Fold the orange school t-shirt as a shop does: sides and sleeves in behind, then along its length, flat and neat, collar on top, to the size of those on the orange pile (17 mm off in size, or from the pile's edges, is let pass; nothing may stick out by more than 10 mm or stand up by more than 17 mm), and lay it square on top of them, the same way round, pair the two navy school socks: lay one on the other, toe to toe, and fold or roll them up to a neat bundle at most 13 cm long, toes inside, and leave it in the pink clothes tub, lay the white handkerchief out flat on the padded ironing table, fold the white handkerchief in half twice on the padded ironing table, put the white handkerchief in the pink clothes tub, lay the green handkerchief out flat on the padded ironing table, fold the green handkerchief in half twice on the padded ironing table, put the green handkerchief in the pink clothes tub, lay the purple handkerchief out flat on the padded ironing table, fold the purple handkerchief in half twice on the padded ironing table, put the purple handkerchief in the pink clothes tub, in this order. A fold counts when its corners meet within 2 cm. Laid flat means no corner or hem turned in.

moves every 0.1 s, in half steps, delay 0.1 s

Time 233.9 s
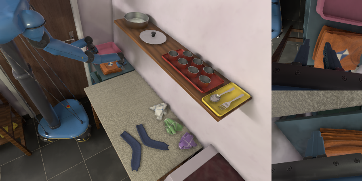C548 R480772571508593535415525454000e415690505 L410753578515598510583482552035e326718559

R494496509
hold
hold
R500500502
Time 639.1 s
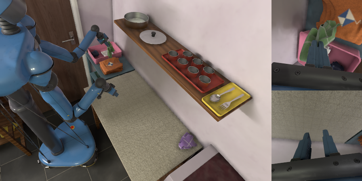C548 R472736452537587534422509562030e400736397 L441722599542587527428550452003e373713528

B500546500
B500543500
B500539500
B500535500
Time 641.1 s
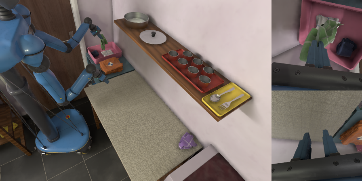C548 R451736484537587534422509562030e378736431 L420722630542587528428550452003e351713563

hold
L515512512
L533522523500500498500
L541524527
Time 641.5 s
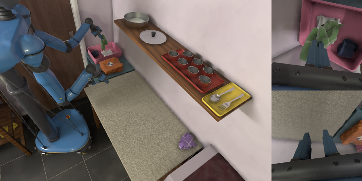C548 R451736484537587534422509562030e378736431 L424725633542586527428550453003e353711564

L539526524502500499500
L539524524
L539524526
L539524526501500496500
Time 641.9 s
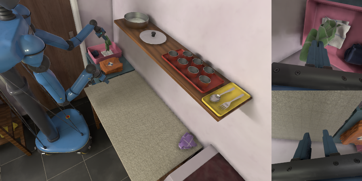C548 R451736484537587534422509562030e378736431 L432730638542586528428551453003e356708566

L539524526
L539524526503500497500
L537524524
L527526517
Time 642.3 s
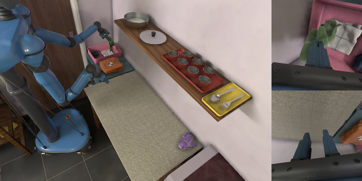C548 R451736484537587534422509562030e378736431 L440736644544585529429553454003e360701569

L516524510503498497500
L511526507
L511526507501500496500
L511524507
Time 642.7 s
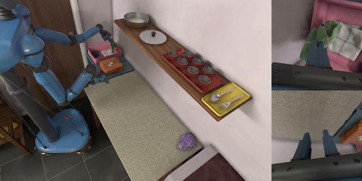C548 R451736484537587534422509562030e378736431 L444742646545584530430554454003e363697571

L509524506503500497500
L500520500
L488514491
L482508489500500498500
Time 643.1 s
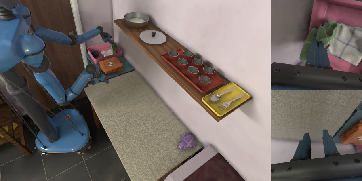C548 R451736484536587534422509562030e378736431 L445747647547583531431556455003e363696571

L480506489
L479508486502500499500
L477510484502500499500
L477508486500500498500
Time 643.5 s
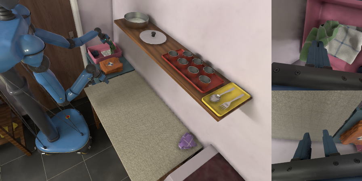C548 R451736484537587534422509562030e378736431 L441749644548582532432558455003e359704567

L477508486500500498500
L477512484500500498500
L477514484
L477516484
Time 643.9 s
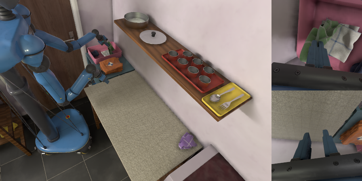C548 R451736484536587534422509562030e378736431 L435751641549581532432559456003e354711563

L479518484
L486510490
hold
L500500500
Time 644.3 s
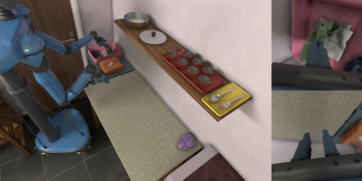C548 R451736484537587534422509562030e378736431 L432754638549581532432559456003e350715560

hold
hold
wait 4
L491510496
L484522490
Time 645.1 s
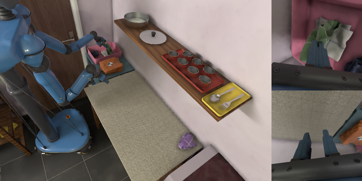C548 R451736484537587534422509562030e378736431 L432754638549581532432559456003e350715560

L481526487500500502500
L481524487
L481524487
L482522489498500501500
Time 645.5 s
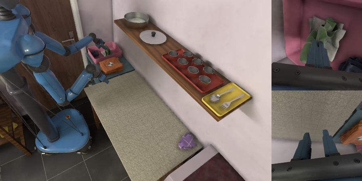C548 R451736484537587534422509562030e378736431 L428759636548581532432558456003e347718557

L489514493
hold
hold
hold
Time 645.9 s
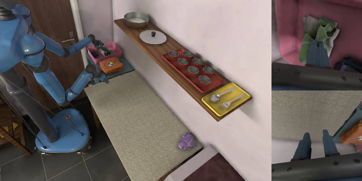C548 R451736484537587534422509562030e378736431 L426762634548582531431557455003e345720556

L494502490
L488506481500498502500
L487508476497498503500
L489506479497500505500
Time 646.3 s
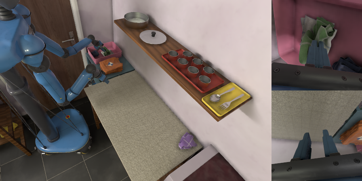C548 R451736484537587534422509562030e378736431 L424763631547583531431556454003e344722553

L488510481497502505500
L490514483497500505500
L490514483497500505500
L490514483497500505500
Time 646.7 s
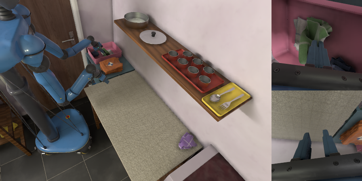C548 R451736484537587534422509562030e378736431 L422765628544585529429553453003e343723551

L490514483497500505500
L491512485497500503500
L494506490498500501500
hold
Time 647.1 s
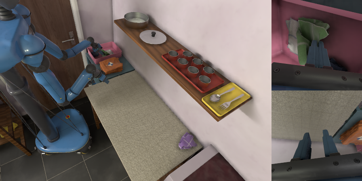C548 R451736484537587534422509562030e378736431 L420769624541587527427549452003e342724550

L500500500
hold
hold
L496506499499500504500
L495512497497500505500
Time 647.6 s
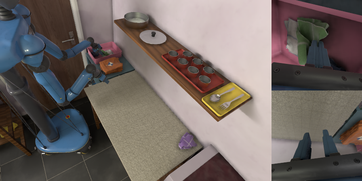C548 R451736484537587534422509562030e378736431 L419770623540588526426548452003e342724550

L495516497497500505500
L493516496496500507500
L493514496496500507500
L493514496497500505510
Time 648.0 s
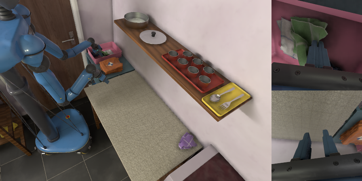C548 R451736484537587534422509562030e378736431 L418773623536590524424543451003e342724550

L495508497497500503507
L496500499498500501515
L498496500
L498494500500500500512
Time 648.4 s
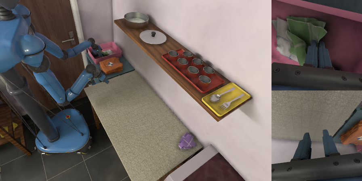C548 R451736484537587534422509562030e378736431 L417774622534591522423541450010e343723551

L497486497
L491478494
L489476493
L491474494
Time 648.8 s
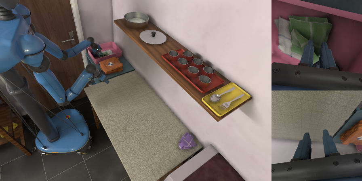C548 R451736484536587534422509562030e378736431 L416771621534591522423541450018e342724550

L491474494
L493474496
L501472504500502502500
L509468515501504504496
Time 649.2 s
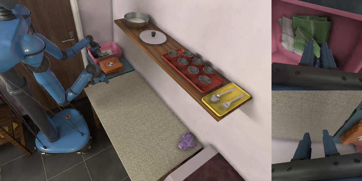C548 R451736484537587534422509562030e378736431 L414765621534591522423541450018e341725549

L514466518501506504500
L516466518501508504493
L514466518501508504500
L514466520501506504496
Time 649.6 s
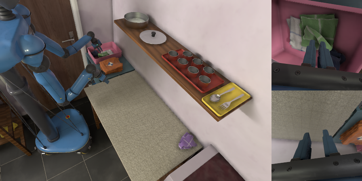C548 R451736484537587534422509562030e378736431 L417757625532592521419538455011e345721554

L519468523501508502500
L524470529504510501495
L525472531503510503500
L526474529503510503500
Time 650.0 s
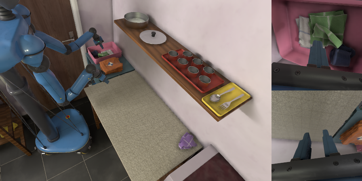C548 R451736484537587534422509562030e378736431 L422751630531593521416537461000e350715560

L516482517
hold
hold
hold
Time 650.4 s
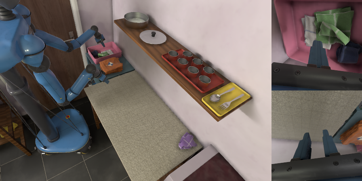C548 R451736484536587534422509562030e378736431 L425748633531593521414537464000e354710563

L512522476496492499500
L526544453492482500500
L531552442492478500500
L528546445492480498500
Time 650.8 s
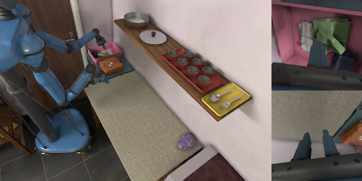C548 R451736484537587534422509562030e378736431 L428754627529594520418535455000e355712561

L515526467494488499500
L502508490
hold
hold
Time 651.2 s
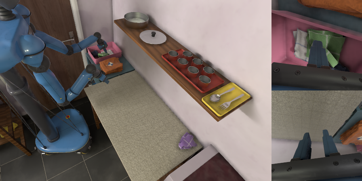C548 R451736484537587534422509562030e378736431 L431759621529594519422534448000e356714556

hold
hold
L498516500500500502500
L494532499
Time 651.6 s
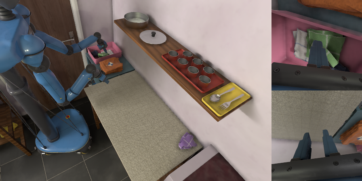C548 R451736484537587534422509562030e378736431 L431761621528594519422534448000e356714557

L492538498500500502500
L492538498
L494538499498500501500
L494538499497500503500
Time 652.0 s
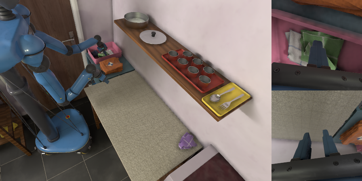C548 R451736484537587534422509562030e378736431 L430768620527595518421532448000e355715556

L496530501
L498522501
L498518501
L497516503
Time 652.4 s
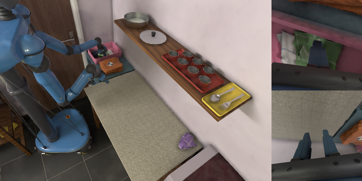C548 R451736484537587534422509562030e378736431 L429775621526595517421531447000e355714557

L493508511
L487498519
L486490523
L488486522
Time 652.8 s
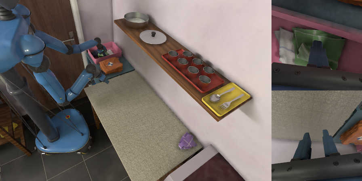C548 R451736484536587534422509562030e378736431 L427776624526595517421531447000e355714558

L491480518
L491478520
L489480526
L486486531
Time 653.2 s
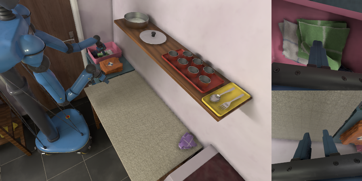C548 R451736484537587534422509562030e378736431 L425771629526595517421531447000e354711562

L484496537
L483504543
L485512542
L489522536
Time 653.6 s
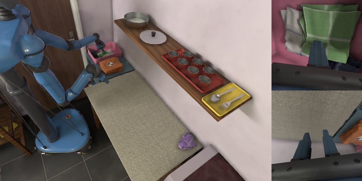C548 R451736484537587534422509562030e378736431 L421772637526595517421531447000e354708566

L494520523
L497512512
L499508506
L500506502
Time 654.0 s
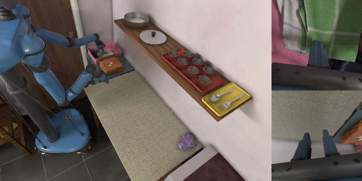C548 R451736484537587534422509562030e378736431 L420776642526595517421531447000e356703571

L500492500
L502476499
L503468497
L504468493
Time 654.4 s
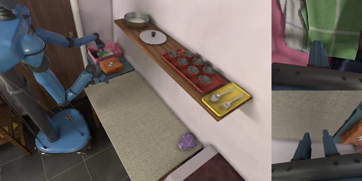C548 R451736484537587534422509562030e378736431 L421773642526595517421531447000e356703571

L508466485502504499500
L512460478
L513460472502504499500
L515458473505506497500
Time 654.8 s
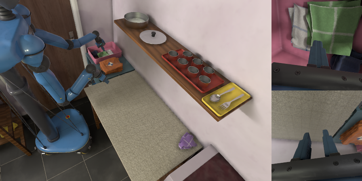C548 R451736484536587534422509562030e378736431 L423765638527595518420533450000e355707567

L514460470505506497500
L515460473505506497500
L515460473503506497500
L513462474502504499500
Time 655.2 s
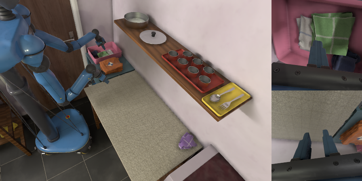C548 R451736484537587534422509562030e378736431 L426755632530593520419536455000e354711563

L508478485502502499500
hold
hold
hold
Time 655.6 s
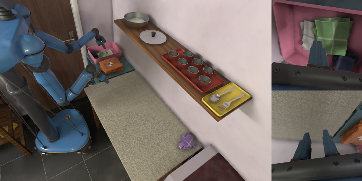C548 R451736484537587534422509562030e378736431 L427752629531593521418538456000e354712560

hold
hold
L513518507501498496500
L525538515502496492500
L529546518502496492500
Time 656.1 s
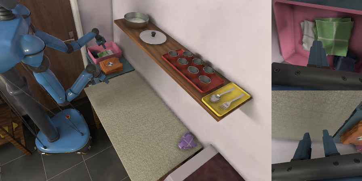C548 R451736484537587534422509562030e378736431 L429753630532592522419539456000e354712561

L530546520502496490500
L531544518504494491500
L529544518504494491500
L529544518504496491500
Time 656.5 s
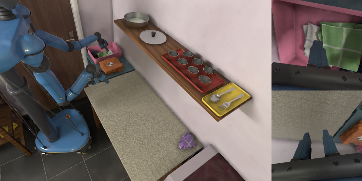C548 R451736484537587534422509562030e378736431 L435764634537590525423544454000e357709563

L527542517502496490500
L516534510
L503524503
L498520500
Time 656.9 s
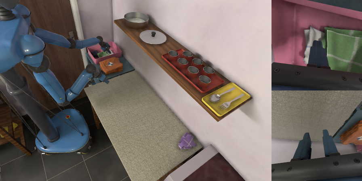C548 R451736484537587534422509562030e378736431 L440773637541587527427549452000e361702567

L498520500
L498520500
L499520498
L503512495
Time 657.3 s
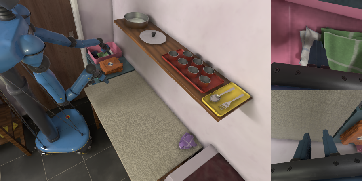C548 R451736484537587534422509562030e378736431 L440778637542587527427550452000e363699568

L506502491
L506500491
L506500491
L509498490
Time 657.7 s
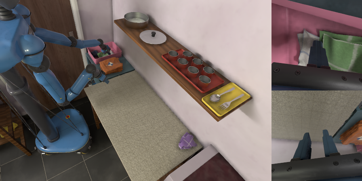C548 R451736484536587534422509562030e378736431 L441779636542587527427550452000e364699568

L507500489
L507500489
L508498492
L505486495
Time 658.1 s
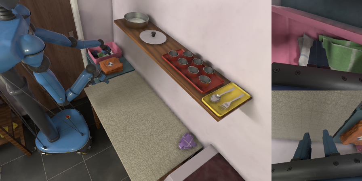C548 R451736484537587534422509562030e378736431 L443779634542587527427550452000e364699567

L502476500
L500474500
L498472501
L493462502
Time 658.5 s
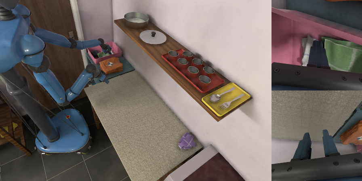C548 R451736484536587534422509562030e378736431 L444775633542587527427550452000e363702565

L489454501501500502500
L485450500501502502500
L485448500500502502500
L487448503500502502500
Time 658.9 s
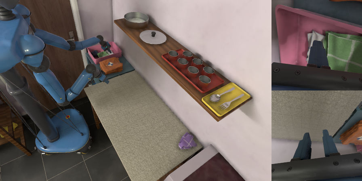C548 R451736484536587534422509562030e378736431 L442765633541587527427549453000e360707563

L487450503499502504500
L487450503499502504500
L487452503500502502500
L492472500
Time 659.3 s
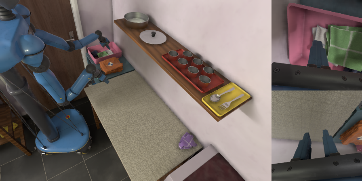C548 R451736484537587534422509562030e378736431 L439754634539588526425547454000e358708563

hold
L500498500
hold
L500500502500502502510
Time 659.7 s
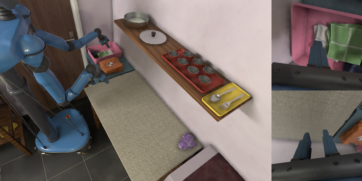C548 R451736484537587534422509562030e378736431 L437750634539588526424547454000e358708563

L499500504505512505509
L497498505510524509515
L494498507512528511500
L494498507511528513521
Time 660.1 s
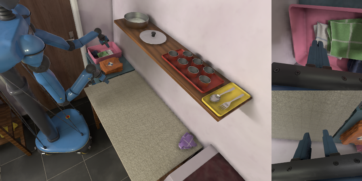C548 R451736484537587534422509562030e378736431 L437750635538589526416544469008e359707564

L494498507513528514500
L496498507514528512522
L496498507512528511500
L496498507512526511507
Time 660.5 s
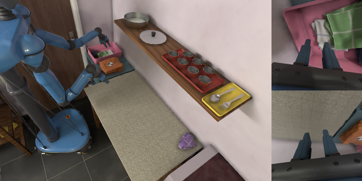C548 R451736484537587534422509562030e378736431 L436750637535590526408539490030e359705565

L494500507511526513500
L494498507511528513507
L496496509512528511500
L496498507514528512508
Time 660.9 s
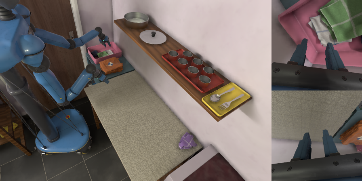C548 R451736484537587534422509562030e378736431 L435750638532591527405530513044e360704566

L496498507514528512500
L496498507511528513507
L494498509511528513500
L494498507512528511507
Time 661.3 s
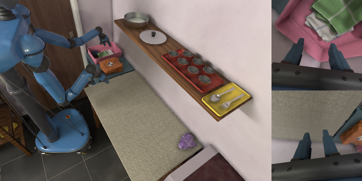C548 R451736484537587534422509562030e378736431 L434749640530591529408518536059e361703567

L496498507512526511500
L496498507514526512508
L496498507514528512500
L496498507512526511500
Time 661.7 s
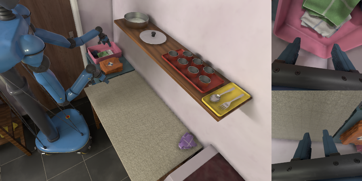C548 R451736484537587534422509562030e378736431 L433749642528591532417506556074e361702567

L497498505506516508500
hold
hold
hold
R500504500 L500502498
